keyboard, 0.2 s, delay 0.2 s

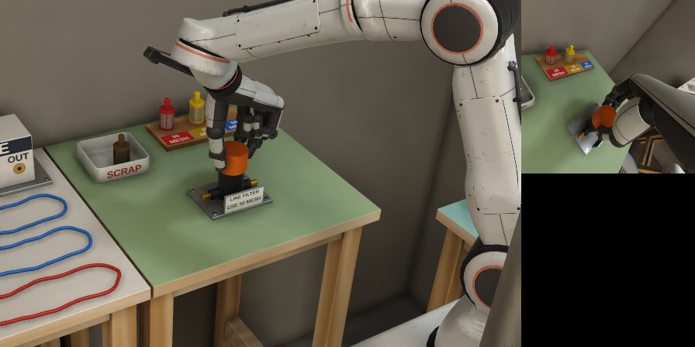R 11 774 1273, 0 100 0, 55 1 83, 47, tips 21 31 177, 34 100 178, 8 100 177, -14 58 84, -30 58 76. Camera 873, 4 54 84, 100 -8 0

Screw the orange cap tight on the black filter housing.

> d1 r1 e23 x14 ring -1 1 -1
